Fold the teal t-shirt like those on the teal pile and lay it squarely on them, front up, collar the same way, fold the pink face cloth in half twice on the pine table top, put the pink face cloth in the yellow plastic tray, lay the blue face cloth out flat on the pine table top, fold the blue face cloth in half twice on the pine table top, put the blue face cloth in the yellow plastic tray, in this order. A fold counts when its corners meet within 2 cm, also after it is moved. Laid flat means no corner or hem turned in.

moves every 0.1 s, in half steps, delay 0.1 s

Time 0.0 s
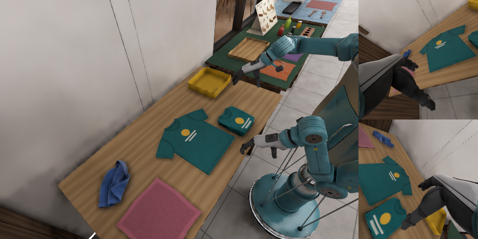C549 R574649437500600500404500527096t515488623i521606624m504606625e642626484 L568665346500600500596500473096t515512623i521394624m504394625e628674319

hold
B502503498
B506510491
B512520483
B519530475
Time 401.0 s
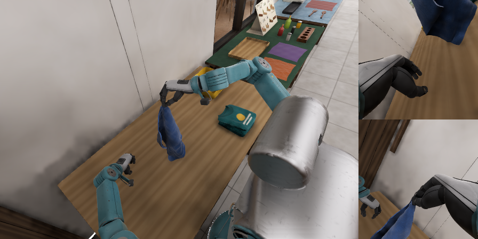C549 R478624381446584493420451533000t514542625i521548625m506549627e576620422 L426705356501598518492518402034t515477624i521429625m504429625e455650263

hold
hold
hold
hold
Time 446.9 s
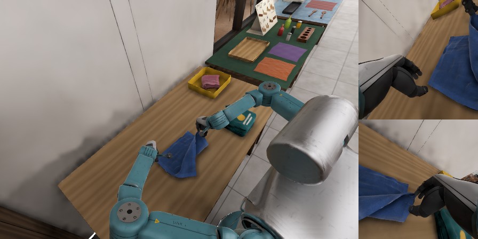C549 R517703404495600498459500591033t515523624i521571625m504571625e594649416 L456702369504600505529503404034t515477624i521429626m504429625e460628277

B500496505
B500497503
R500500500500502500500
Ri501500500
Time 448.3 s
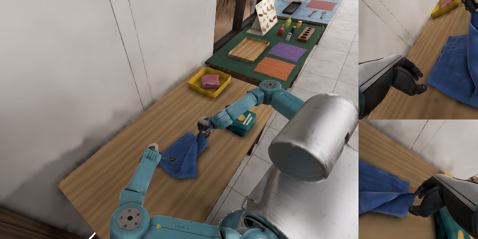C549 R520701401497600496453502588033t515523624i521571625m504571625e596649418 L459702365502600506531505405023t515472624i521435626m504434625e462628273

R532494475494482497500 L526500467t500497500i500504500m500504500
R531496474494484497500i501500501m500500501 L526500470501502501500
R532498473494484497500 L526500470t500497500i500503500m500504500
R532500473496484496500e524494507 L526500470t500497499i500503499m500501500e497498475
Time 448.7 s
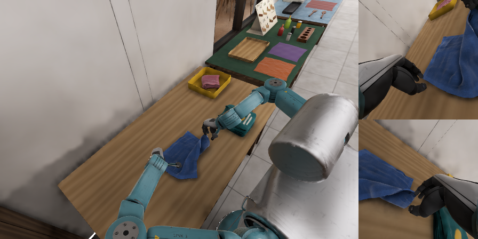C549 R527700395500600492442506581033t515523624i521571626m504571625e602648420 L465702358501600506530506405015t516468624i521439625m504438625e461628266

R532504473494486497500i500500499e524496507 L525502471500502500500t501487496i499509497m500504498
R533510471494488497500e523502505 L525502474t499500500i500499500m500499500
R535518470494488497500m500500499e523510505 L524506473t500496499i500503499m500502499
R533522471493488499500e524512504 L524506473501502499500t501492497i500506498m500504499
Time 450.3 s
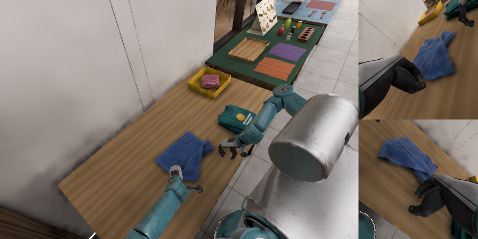C549 R550720375506598482420515558033t515523624i522571625m504571625e618659421 L486708338501600508524507403011t515466624i521441625m504440625e462635249

R506518494 L511504491500502500500
R501506499
hold
hold
R493478516501506499500 L514504511t500499500
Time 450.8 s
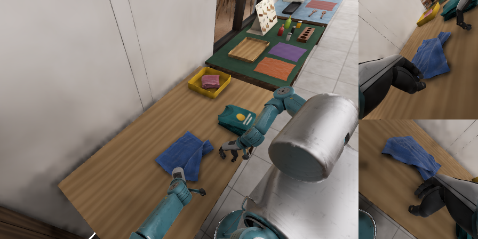C549 R551723374506598482418515555033t515523624i522571625m504571625e620662420 L488709337501600508523508403011t515466624i521441625m504440625e462636248

R485458533503512500500t500505500i499497500m500499500e494468509 L527508524497498500500t500494498i500504499m500502499
R481454540504516501500t500501500i499499500e496464510 L532510528497496500500t500498500i500502500m500502500
R480460541504516501500t500503500i500498500 L527510526t500496499i500502499
R478470540504516501500t500509498i500494499m500496499 L524510521500498500500t501491497i499505498m500503499
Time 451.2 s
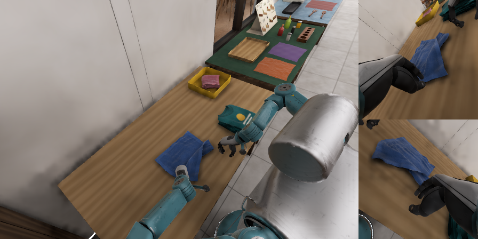C549 R548716379504599484422514562029t516525624i521569625m504570625e619657422 L492710341501600507524506403005t515462623i521443625m504442625e461637256

R474480541504516501500t500501500i501500500m500500501 L524510518499496501500t500502500i500499500m501500500
R471490542503516503500t500504499i500497500m500498500 L521512515t500497499i500502499m500502499
R468496544504518501500t500495501i500503501m500501501 L520512514500498500500t501493498i500506499m500503499
R465500544504518501500 L517512511500498500500t501488496i499508497m500504498
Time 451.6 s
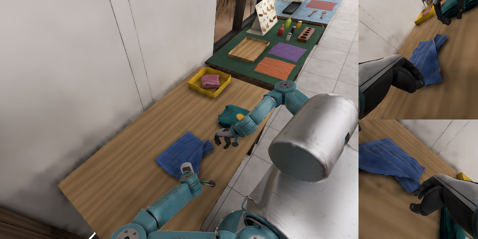C549 R543711388501599486430511571024t515529623i521567625m504569625e618654422 L497713345500600506527505404002t516460623i521444624m504443625e460640265

R463500545506518503500e476496499 L516512510499498499500
R461502546506518503500e472496498 L514512508497498497500t500507502i500497501m500497501
R458502549509520503500e470500496 L513512507496498499500t500505502i500498501m500497502
R456502549509520503500e465500494 L513512504497498500500
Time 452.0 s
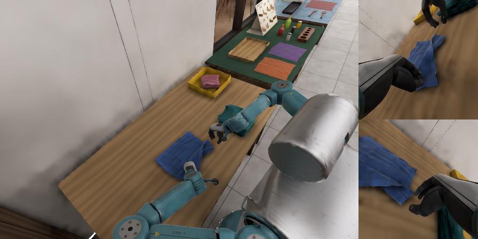C549 R535712398499599489440508580028t515526624i521569625m504569626e613653422 L501715347501600505528504404000t515456622i520446624m504446623e460642270

R457502545507518504500 L510512501499498499500t501497499i500503499m500501500
R472502529504512501500 L506510500t500502501i501499501m500500501
hold
hold
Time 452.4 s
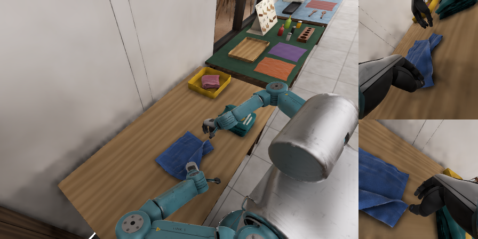C549 R526712407496600494451503587029t515525624i521569626m504569626e606654420 L503718347502600503529502404000t515459623i521446624m504444625e461644273

hold
hold
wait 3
R499500499
hold
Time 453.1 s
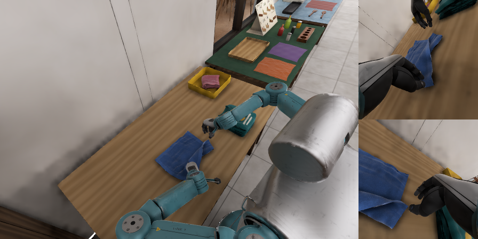C549 R526712407496600494451503587029t515525624i521569626m504569626e606654420 L503718347502600503529502404004t515462624i521444626m504443626e461644273

hold
hold
R497520494501496501500 L501510501
R493540490503492500500 L501520501497500500500e502504513
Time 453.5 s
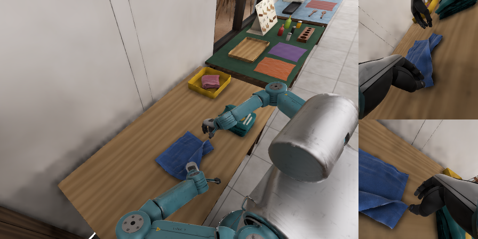C549 R526712407496600494451503587029t515525624i521569626m504569626e606654420 L503718347502600503529503404004t515462624i521444626m504443626e461644273

R490546490 L501524501
R491540492501494499500 L501522501499500501500
R496534493 L500522500497500503500
R497528494503496500500 L500520500
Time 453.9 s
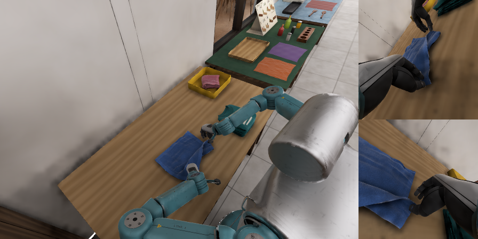C549 R524722405497600496446502584029t515525624i521569626m504569626e604658419 L503723348501600502529501404004t515462624i521444626m504443626e461646275

R499526496 L501520501499500501500
R500522494501498499500 L501518501
R500512497 L501510501
hold
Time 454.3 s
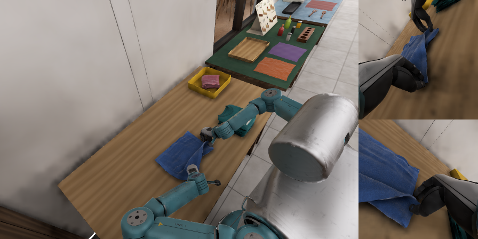C549 R524726404498600497445501584028t515526624i521569626m504569626e603662418 L503726348500600501529501404003t515462624i521445625m504444625e462649277

Lm500499500
Rt499499501
Rt500502501i500497500m500497500 Li499498500
Rt500504500i500495500m500494500
Rt500506500i500494500 Lt500501500
Rt500506500i500494500m500494500 L500504500
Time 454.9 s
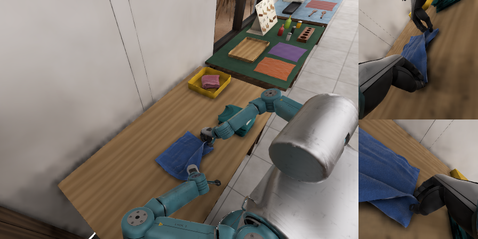C549 R524726404498600497445502584023t515527625i521566626m504565626e603662418 L503726348500600501529501404004t515462624i521444625m504444625e462649277

Ri500494500m500494500 Lm499498501
Rt500506500i500494500m500494500 Li501498501
Rt500506500i500494500m500494500
Rt500507500i500494500m500494500 Lt501500500m500498501
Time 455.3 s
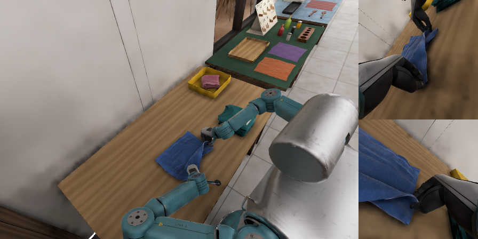C549 R524726404498600497445502584011t515532625i521558626m504558626e603662418 L503726348500600501529501404004t515463624i521444625m504444625e462649277

Rt500507499i500494499m500494499
Rt500508499i500493499m500494499
Rt500508499i500494499m500494499
Rt500503499i500494499m500494500
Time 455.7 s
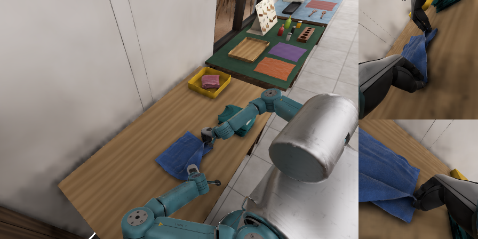C549 R524726404498600497445501584002t515536626i522553626m504552626e603662418 L503726348500600501529501404004t515463624i521444625m504444625e462649277

Rt500507498i499496499m500498499 Li500498501
Rt500512497i499493498m501496498
Rt501518495i499491497m501495497 Lm501498501
Rt501519494i499490496
Lt500500501
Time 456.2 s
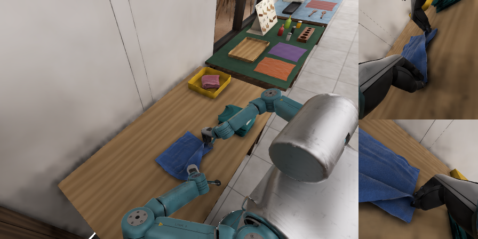C549 R524726404498600497445501584000t516537626i521552626m504551626e603662418 L503726348500600501529501404004t515463624i521444625m504444625e462649277

Rm500494497
hold
Lm499498501
Li500497501
R501502501 Lt499501500
R503490497500496500500 Lt499501499
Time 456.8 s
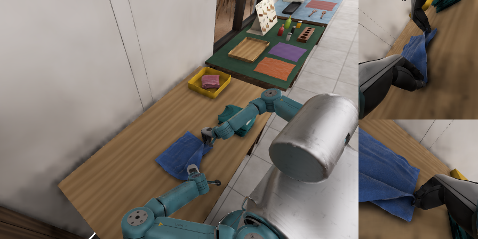C549 R524726404498600497445501584000t516538625i522553626m503550626e603662418 L503726348500600501529501404004t515462625i521444626m504443625e462649277

R507474493499492501500e509480508 Lm500499501
R510464490499490501500
R508466491499492501500 Li501497500
R503478494
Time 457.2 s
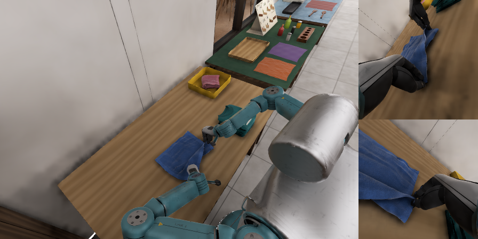C549 R526722402497600496441502581000t516539625i522553626m503550626e605658419 L504726348500600501529501404005t515463624i521444626m504443625e462649277

R501492499500498500500
R500500500
Lm500500501
R500500497 Lt501496499i499502499m500502499
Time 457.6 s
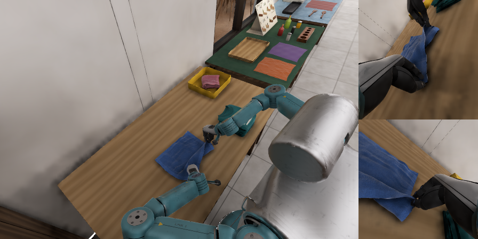C549 R526719402497600496439501579000t516539625i522553626m503550626e606657420 L503726348500600501529501404005t515463624i522443625m504444625e462649277

R508488486497496500500 L497504494497502500500t501494498i499503499
R518478473496490499500 L496504490497504500500m500502499
R522476468496488499500 L496504487499506499500i500502500
R521480467496488501500 L496504487499508499500t500497500i500502500
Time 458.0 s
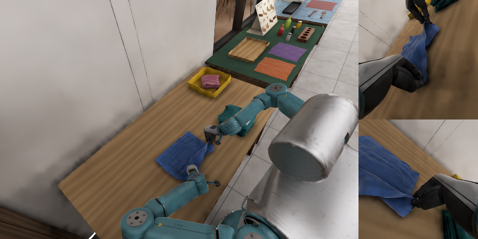C549 R529716398498600494436503576000t516539625i522553626m503550626e607656420 L503726347500600500527500404000t515458622i521445624m504446624e462649277

R519486469496488501500 L494504486499510499500
R521492467497486500500e513492504 L494504483497508497500i500502499
R522500466497486500500e516496504 L494504480497510497500t500499500
R522506466497488503500e516502501 L493504479497512497500t500501500i500501500
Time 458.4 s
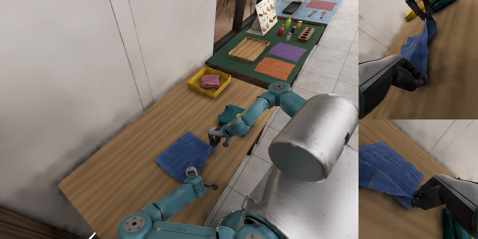C549 R533713391497600491429504570000t516539625i522553626m504550626e610655421 L502726344501600499521499402000t515457623i521446624m504446624e461647273

R522512466497488503500 L492504476497512497500t500502501i500500501
R522516468497486503500 L491504475497512497500t500503501i500499501m500500501
R519518471497488503500 L491504475497512497500e498498465
R517518474497490503500 L491504475499512496500e501500465
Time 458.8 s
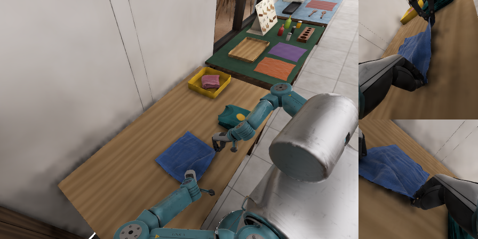C549 R538716383496599489422504563000t516539625i522553626m504550626e614656421 L500726340503600498512498401000t515459624i521446625m504446625e461645267

R512518479497490503500 L494504477499512496500e501500467
R511518483500492503500 L494504480497510497500e501500473
R510518487500492503500 L495504482497508497500e502506474
R508518489500494503500 L494504483499508499500t500501500
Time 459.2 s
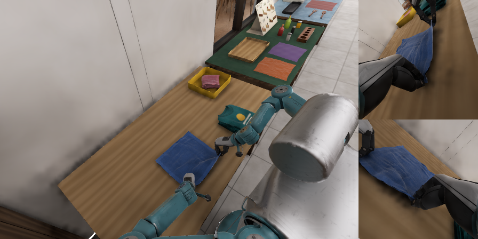C549 R541720379494599488418502557000t516539625i522553626m504549626e616659421 L499726336505600497504497400000t515460624i521445625m504447625e461644260

R507520490501494504500 L495504485499508499500
R504518493503496506500 L497504486499506499500
R503512494
R501504499
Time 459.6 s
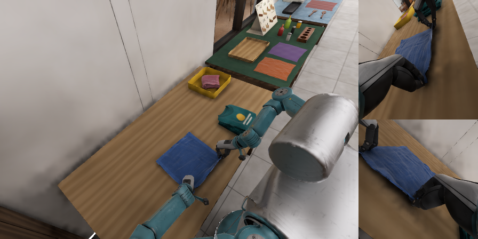C549 R542723377492599489416499554000t516539625i522553626m504549626e618662420 L499726333505600497499497400000t515460624i521445625m504447625e461644256

L499504496
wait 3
R499500501
hold
R499500501
hold
hold
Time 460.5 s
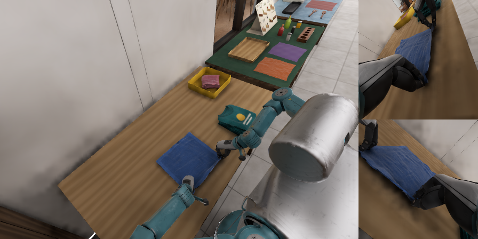C549 R542724377492599489416499554000t516539625i522553626m504549626e619663420 L499726333505600496498496400000t515460624i521445625m504447625e461644256

hold
R500500500499500499500t500513495i499491496m501498498
R501500499497500497500t499502498i499502500m500507500
R504500496499498496500t499489499i499508499m500513500
R507502496499498496500t499485499i499516499m500516500
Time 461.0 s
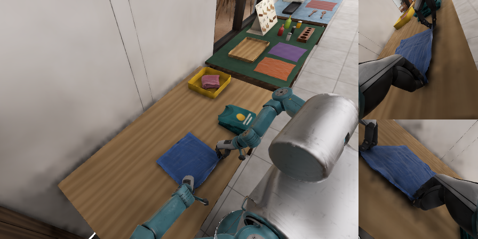C549 R542724377493599488416501554000t516539625i521555626m504553625e619663420 L499726333505600496498496400000t515460624i521445625m504447625e461644256

R508502494497500494500t499485500i500516499m500513500
R510500493496500493500t500492500i500510500m500509500
R510500493497500494500t500497500
R513500493498500493500
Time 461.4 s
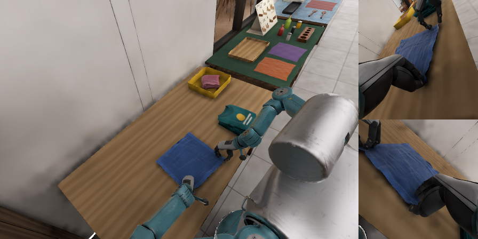C549 R544724376497599486416505554030t515524624i521570625m504569625e618662420 L499726333505600496498496400000t515460624i521445625m504447625e461644256

R517502491497500492500
R521500490496498490500
R522500491496498490500e503488503
R520500494497500492500
